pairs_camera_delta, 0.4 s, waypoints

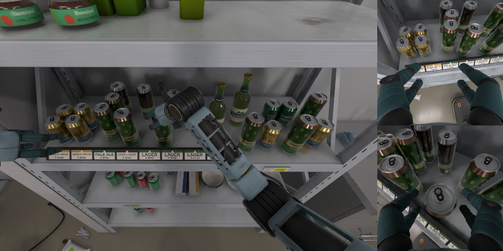R -97 -31 593, -41 8 91, 82 -40 41, 79, tips 19 -48 131, 19 48 131, -19 48 131, -19 -48 131. L -396 43 446, 10 1 99, 99 10 -10, 71, tips 19 43 131, 19 -44 131, -19 -43 131, -19 44 131. Base. Head 0 45. Camera 556, 0 -70 -71

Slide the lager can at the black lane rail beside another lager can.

R: position x=-2 y=+5 z=+10 rotation rx=+0.1 ry=+0.0 rz=+0.1 grip=+1 thumb thumb_x=+0 thumb_y=+0 thumb_z=+0 index index_x=+0 index_y=+1 index_z=+0 middle middle_x=+0 middle_y=+0 middle_z=+0 ring ring_x=+0 ring_y=+0 ring_z=+0 | L: position x=+0 y=+0 z=+0 rotation rx=+0.0 ry=-0.3 rz=-0.4 grip=+1 thumb thumb_x=+0 thumb_y=+0 thumb_z=+0 index index_x=+0 index_y=+0 index_z=+0 middle middle_x=+0 middle_y=-1 middle_z=+0 ring ring_x=+0 ring_y=+0 ring_z=+0 | base forward=+0 left=+0 turn_left=+0.0 | head pan=+0.1 tilt=+0.0
